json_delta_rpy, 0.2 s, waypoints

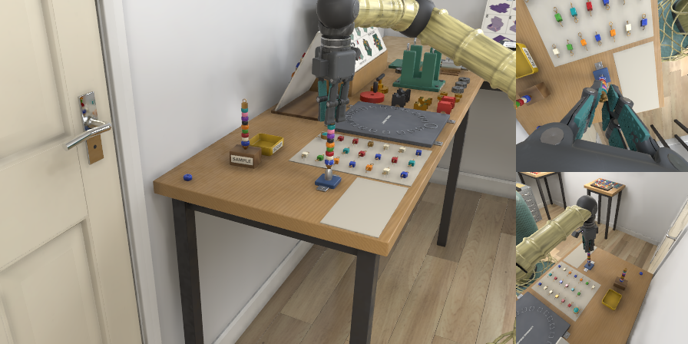R 648 -186 176, 0 0 -100, -53 85 0, 13. Base. Camera 740 942 569, 6 -90 -43, -100 -6 -1

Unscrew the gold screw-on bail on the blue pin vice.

{"arm": {"position": {"x": 0.2, "y": -0.6, "z": -1.3}, "rotation": {"roll": 0.0, "pitch": 0.0, "yaw": 11.0}, "grip": 0.22}}
